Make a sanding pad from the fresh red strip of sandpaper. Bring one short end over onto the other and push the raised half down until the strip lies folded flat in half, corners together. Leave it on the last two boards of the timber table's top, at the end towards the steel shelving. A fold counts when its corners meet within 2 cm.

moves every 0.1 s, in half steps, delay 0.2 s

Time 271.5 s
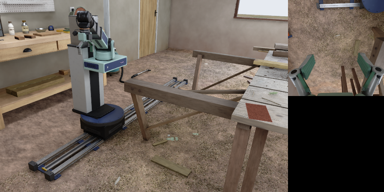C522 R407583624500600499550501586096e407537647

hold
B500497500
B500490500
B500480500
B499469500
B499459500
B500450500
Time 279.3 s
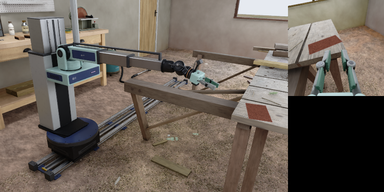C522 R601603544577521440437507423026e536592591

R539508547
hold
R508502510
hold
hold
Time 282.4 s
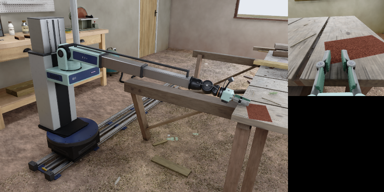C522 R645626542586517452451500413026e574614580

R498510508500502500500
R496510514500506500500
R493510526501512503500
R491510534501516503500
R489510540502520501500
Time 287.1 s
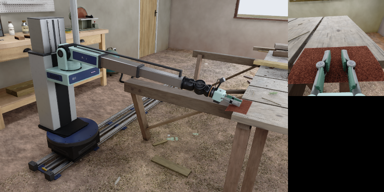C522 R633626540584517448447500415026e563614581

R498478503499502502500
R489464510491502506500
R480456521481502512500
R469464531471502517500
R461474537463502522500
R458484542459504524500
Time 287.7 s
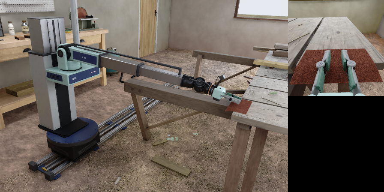C522 R631621542582517446446494416026e561609584

R455488543457504525500
R456490545457504525500
R456490545457504525500
R457490544457504525500
R458490542457504525500
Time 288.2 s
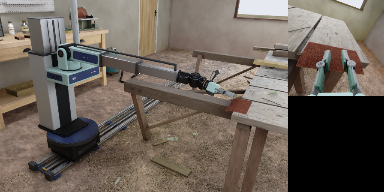C522 R623618550579515440448463423026e555608595

R464492536463502522500
R473494528473502517500
R482496517482502510500
hold
R496500502496500502500
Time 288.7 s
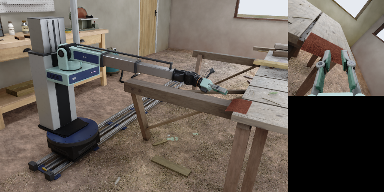C522 R616616557575511435454438436026e550608604

hold
hold
R500500500
R500500500500500500518
R503506499492498505500
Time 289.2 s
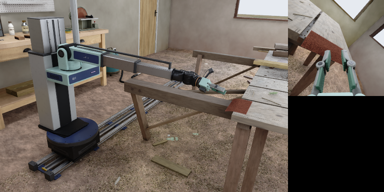C522 R615616558575510435455436438026e549608604

R506512499483496508500
R510520499472492515500
R513526498464490520500
R513530498460490523500
R514534497457488525500
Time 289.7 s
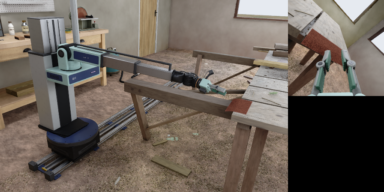C522 R616618558577508436461426444027e550612603

R514534497455488524500
R515534498455488524500
R515532498455488524500
R515534498457488525500
R519532495457488525500
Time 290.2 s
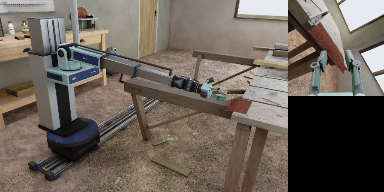C522 R619625557580502441478408467044e550620601

R524530491457488525500
R536522484463490522500
R542516477471492517500
R550508472478496512500
R549504469485498509500
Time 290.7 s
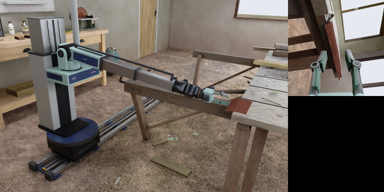C522 R624630555584500446495401491044e554626596

R545502473489498507500
R534500479492498505500
hold
hold
R504500498
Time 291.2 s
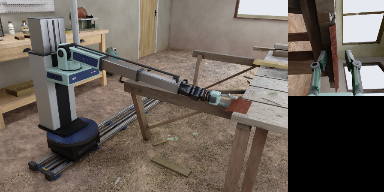C522 R632630550585500447500400499044e561627590

hold
hold
hold
R500500500499500502460
R500500500499500502460
R500500500500500500460
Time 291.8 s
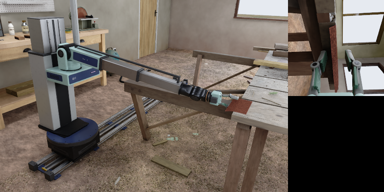C522 R632630550585500448500400500044e561627590

R500500500500500500469
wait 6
R500500500
R500492500504500498500
R502484501509500494500
R502474504514500492500
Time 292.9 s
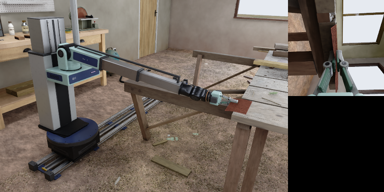C522 R632630550585500448500400500001e561626590

R506466506516500489500
R520466505519500488500
R537470504522500488500
R556478501523498486500
R566484500524498487500
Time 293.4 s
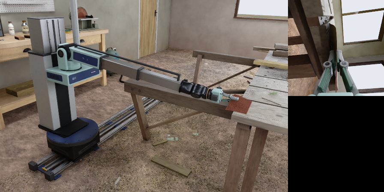C522 R634625551585500448494401490001e564621591

R564486507529500483500
R554486515533500480500
R536486515540500477500
R518486509543500475500
R504486500546500474500
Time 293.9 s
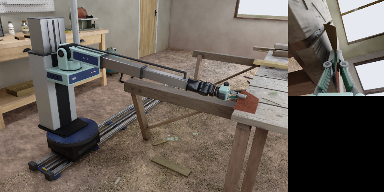C522 R645622552586501448484405472001e574619591

R499486494547500473500
R494488491547500473500
R493488489547500473500
R493488489546500474500
R493486489546502474500
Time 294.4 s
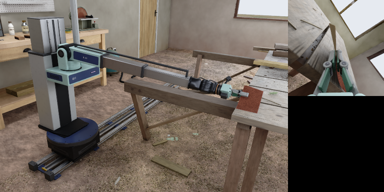C522 R646620552586501448468422446001e574616590

R493484489545502473500
R492484486546502472500
R492484486546500472500
R491484485547500473500
R491486485546500474500
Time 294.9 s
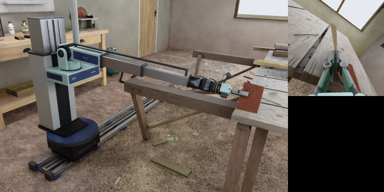C522 R645617549585502448456448426001e573613588

R490486482546502474500
R490488482546502474500
R490488482547502473500
R490490482547502473500
R490492482547502473500
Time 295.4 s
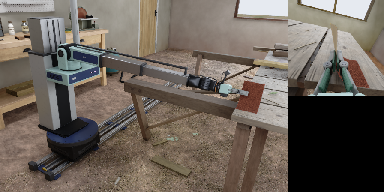C522 R643614546586502448449481416001e571611586

R490494482546502474500
R491494485546500474500
R491498485546500474500
R491498485547502473500
R491502485547502473500
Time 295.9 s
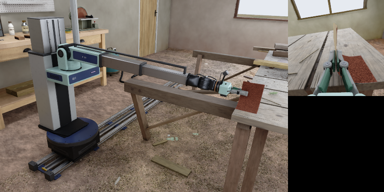C522 R641613543586503448449517416001e569609582

R491504485546502474500
R492508486546502474500
R493510489548502475500
R495512492548504475500
R495514492548504475500
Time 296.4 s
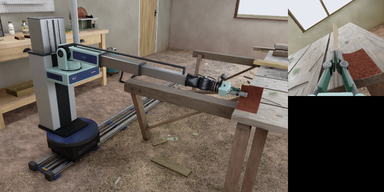C522 R639613540586504449454550427001e568609580

R497516493548504475500
R497516493548504475500
R498518496548502475500
R498518496547504477500
R498520496547504477500
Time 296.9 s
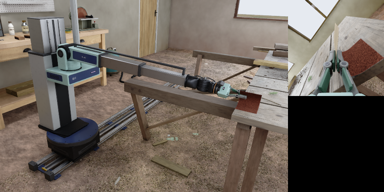C522 R638616539585506448463577449001e567611579

R498520496547504477500
R499520497548504475500
R499520497548504475500
R499520497548506475500
R498518496545506476500
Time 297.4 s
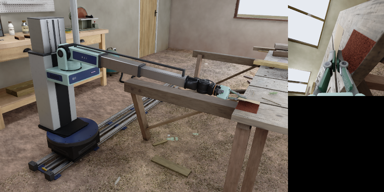C522 R638620538585509449476594477001e567613578

R498516496539504479500
R497512498529504483500
R498508499518502490500
R498504499
R500502500504500498500
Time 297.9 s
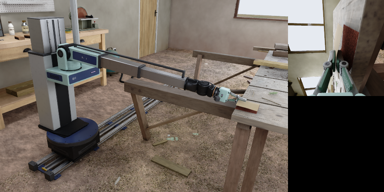C522 R638623538585510449489599503001e567615578

hold
R500500500
hold
hold
R500502500
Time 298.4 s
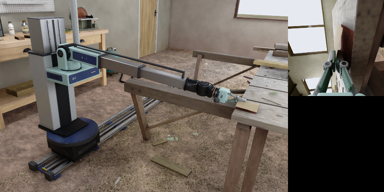C522 R638623537585510449491599505001e567615578

R501506503
R502512504
R504516505
R504514505
R504512505
R502506504493500503500
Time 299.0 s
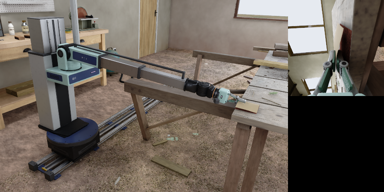C522 R638625538585510449491599505001e567617578

R502502501487500506500
R500500500479498508500
R500498500472498507500
R500496500468498506500
R502496501465498504500
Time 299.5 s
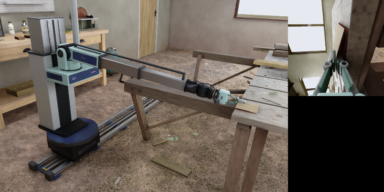C522 R638626539585509448488599498001e568618579

R502496504461498506500
R504496505460498511500
R501496506460498515500
R502496504461498518500
R501498503461500521500
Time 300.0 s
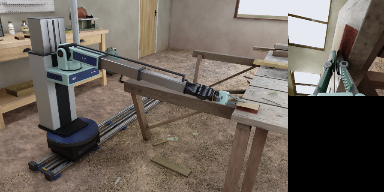C522 R639625539585501448483595475001e568621579

R502500504461500521500
R502500504460500523500
R502502504460500523500
R501502503463500522500
R501502503471500517500
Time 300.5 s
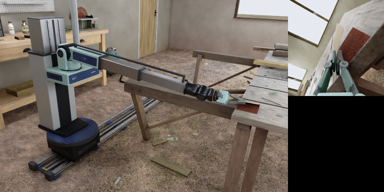C522 R639625540586500448471583452001e568622580

R502500501478500512500
R502500501488500509500
hold
hold
hold
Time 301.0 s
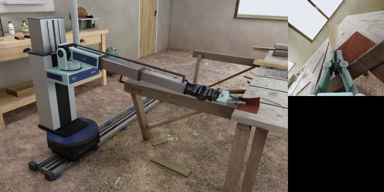C522 R639625540586500448463570439001e568622580

hold
hold
R500500500492500505500
R500500500485500509500
R501502503474500515500
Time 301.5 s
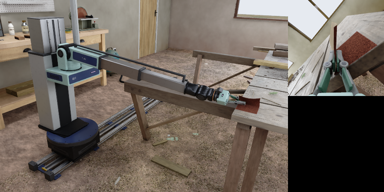C522 R639625540586500448462569438001e568622580

R502502504468500518500
R502500504471500517500
R501500503476500513500
R502500501485500509500
R500500500
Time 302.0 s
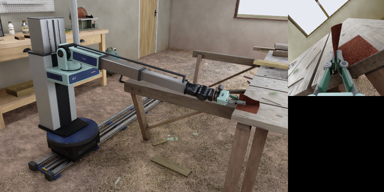C522 R639625540586500448456554428001e568622581

hold
hold
R500500500
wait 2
R500498500493500503500
R501498503489500507500
R498496503481500512500
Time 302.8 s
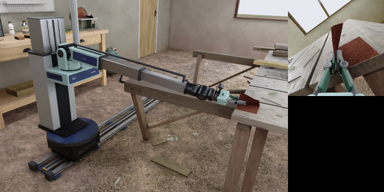C522 R639625541586500448455550426001e568622581

R496496507473500517500
R492498509470500519500
R491500511467500520500
R492502509472500515500
R493502507478500512500
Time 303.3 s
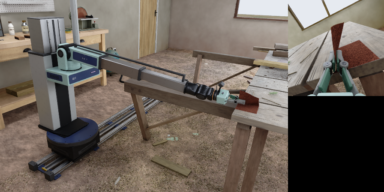C522 R639624542586500448451532419001e568621582

R497502505486500508500
hold
hold
hold
hold
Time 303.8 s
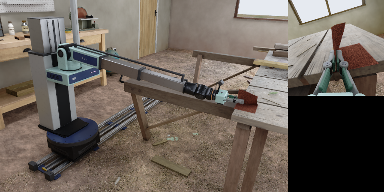C522 R638625543586500448449521416001e567622583

R500500500499500502534
R500500500497500505500
R500498500494500506500
R500498500493500507500
R496496502493500507500
R490496508492500509500
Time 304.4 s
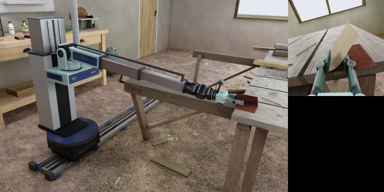C522 R638624543586501448449518416035e567621583

R474494519491498511500
R459494529489498514500
R446490535490498517500
R444488538490500517500
R453482530491500518500
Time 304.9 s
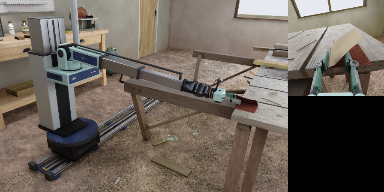C522 R633624546586504449448509415035e562618586

R466478521492500516500
R481482512
R491488506
hold
hold
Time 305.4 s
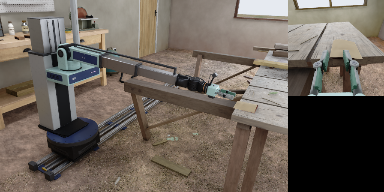C522 R626620550585510448448500415035e555612590

hold
hold
R501500498
R513500490
R528498477
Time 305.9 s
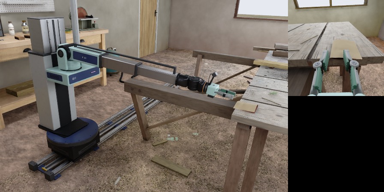C522 R626620551585510448448500415035e555612590

R546496463498500499500
R560496452
R567494445499500497500
R570496444499500497500
R558504451
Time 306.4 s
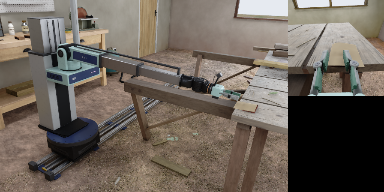C522 R634619544585509448448500415035e564612584

R544514463
R525522478498500499500
R512526488
R505530496
R501530498
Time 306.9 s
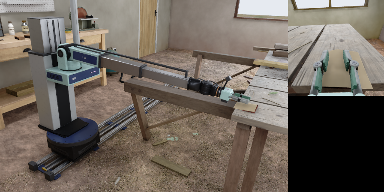C522 R643622537585508448448500415035e572615578

R500526500
R500520500
R500512500
hold
R500496500
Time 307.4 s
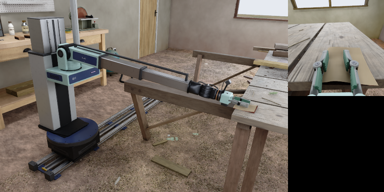C522 R643626537585508448448500415035e572619577

R500488500
R500476500
R497466501
R481468500500504500500
R461476502500508500500
